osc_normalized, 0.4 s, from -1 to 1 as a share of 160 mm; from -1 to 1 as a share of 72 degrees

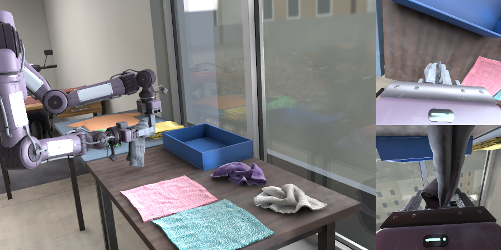R 543 30 171, 97 24 -3, -24 97 0, 81. L 581 43 160, 0 0 -100, 20 -98 0, 11. Base. Camera 46 -1353 544, 44 87 -25, 88 -47 -8

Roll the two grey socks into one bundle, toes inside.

[0.001, 0.006, 0.001, 0.000, 0.001, 0.000, 0.12, 0.000, 0.000, 0.000, 0.000, 0.000, 0.000, 0.90, 0.000, 0.000, 0.000]
